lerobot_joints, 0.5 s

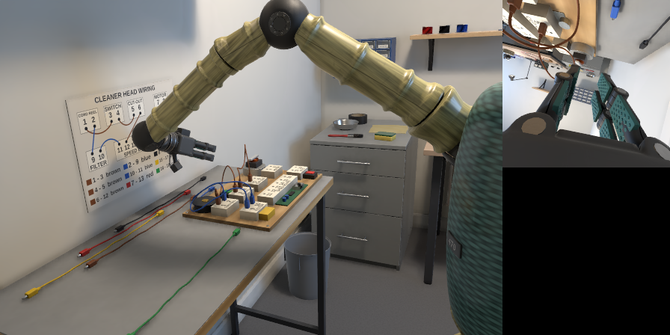R joints 129 8 -9 77 -54 -90 -47, 760 -561 145, -53 -73 -43, 81 -58 -1, 30. Torso joints 476. Camera 500 701 499, 9 -95 -31, -100 -7 -6
{"j1.pos": 128.5, "j2.pos": 8.0, "j3.pos": -9.1, "j4.pos": 76.8, "j5.pos": -54.0, "j6.pos": -90.0, "j7.pos": -47.0, "grip.pos": 27, "t1.pos": 476.1}

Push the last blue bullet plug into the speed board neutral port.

{"j1.pos": 121.6, "j2.pos": 7.8, "j3.pos": -9.1, "j4.pos": 77.5, "j5.pos": -57.9, "j6.pos": -85.0, "j7.pos": -42.4, "grip.pos": 27, "t1.pos": 475.4}
